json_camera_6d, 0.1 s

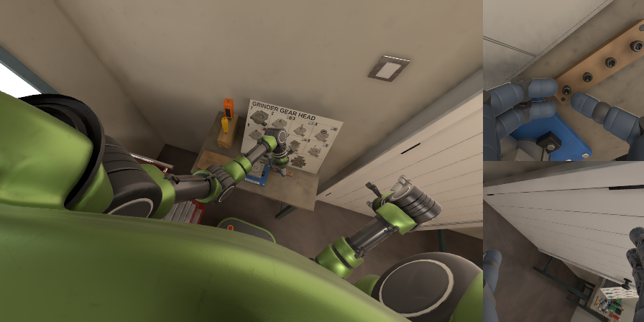R 544 119 686, 60 -18 78, 50 -68 -53, 126, tips 0 -75 146, 12 74 147, -12 74 147. L 182 39 965, 0 40 92, 50 79 -35, 12, tips 0 15 130, 12 -14 131, -12 -14 131. Base. Head 20 66. Camera 918, 0 -41 -91
{"right": {"position": [0.544, 0.119, 0.686], "rotation": [-0.632, -0.707, 0.318, 0.497, -0.684, -0.535], "gripper": 0.126, "thumb": [0.000, -0.075, 0.146], "index": [0.012, 0.074, 0.147], "middle": [-0.012, 0.074, 0.147]}, "left": {"position": [0.182, 0.039, 0.965], "rotation": [0.864, -0.462, 0.199, 0.503, 0.791, -0.348], "gripper": 0.012, "thumb": [0.000, 0.015, 0.130], "index": [0.012, -0.014, 0.131], "middle": [-0.012, -0.014, 0.131]}, "base": [0.000, 0.000, 0.000], "head": [0.350, 1.151]}

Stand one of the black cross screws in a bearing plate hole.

{"right": {"position": [0.544, 0.119, 0.686], "rotation": [-0.632, -0.707, 0.318, 0.496, -0.684, -0.535], "gripper": 0.126, "thumb": [0.000, -0.075, 0.146], "index": [0.012, 0.074, 0.147], "middle": [-0.012, 0.074, 0.147]}, "left": {"position": [0.181, 0.042, 0.967], "rotation": [0.869, -0.454, 0.197, 0.495, 0.795, -0.350], "gripper": 0.012, "thumb": [0.000, 0.016, 0.130], "index": [0.012, -0.014, 0.131], "middle": [-0.012, -0.014, 0.131]}, "base": [0.000, 0.000, 0.000], "head": [0.350, 1.150]}
